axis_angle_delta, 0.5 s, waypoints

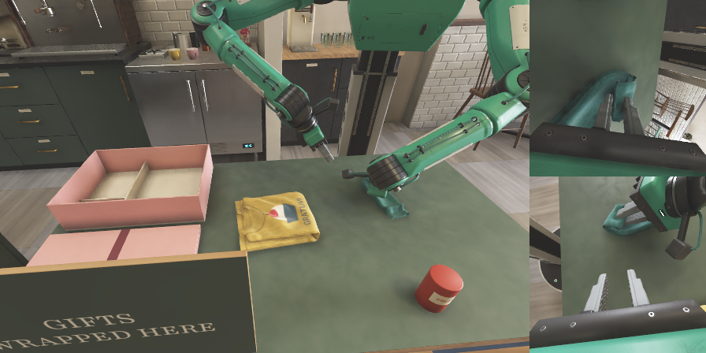R 441 -176 120, -17 55 -82, 96 29 -1, 30. L 425 -9 29, -74 14 -66, -65 13 75, 17. Base. Camera 1126 -215 541, -77 -18 -61, -22 98 -2

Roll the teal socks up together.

right position: 0.0 0.0 0.0
left position: 2.7 -0.3 1.2; rotation: -0.19 -0.98 0.02 18.0
base: 0.0 0.0 0.0
